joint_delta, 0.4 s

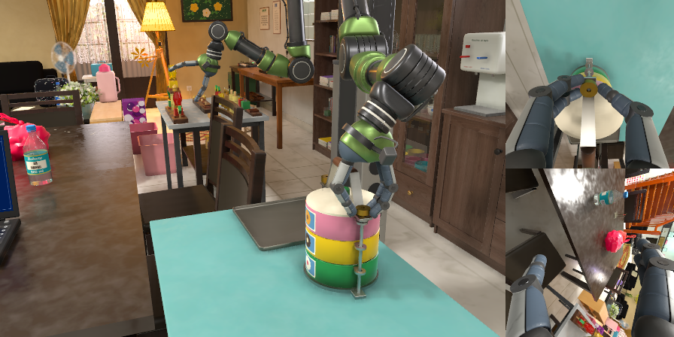R joints 12 -13 135 0 -109 0, 475 -304 1087, 79 -17 -59, 58 -12 80, 126, tips 0 -75 146, 12 74 147, -12 74 147. L joints 73 35 61 40 -90 99, 322 773 983, 0 0 -100, 99 -17 0, 20, tips 0 20 146, 12 -16 147, -12 -18 147. Torso joints 757. Base. Camera 696 1388 1288, -26 -91 -31, -96 28 -3

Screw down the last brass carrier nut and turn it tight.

R501499501501500499500i500500500m500500500 L500499503500499501480t500471486i500519491m500522491 B500500500
